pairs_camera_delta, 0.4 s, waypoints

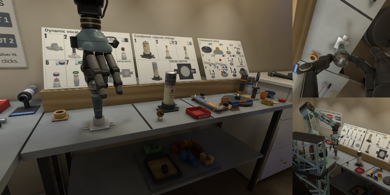R -176 -45 507, -3 95 32, 72 25 -65, 46, tips 0 -35 176, 30 94 176, 0 34 178, -30 100 175. Camera 293, 3 -94 -33

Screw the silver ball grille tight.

position x=+0 y=+0 z=+0 rotation rx=+0.1 ry=+0.2 rz=+0.0 grip=+5 thumb thumb_x=+0 thumb_y=-2 thumb_z=+0 index index_x=+0 index_y=+0 index_z=+0 middle middle_x=+0 middle_y=+3 middle_z=+0 ring ring_x=+0 ring_y=+0 ring_z=+0
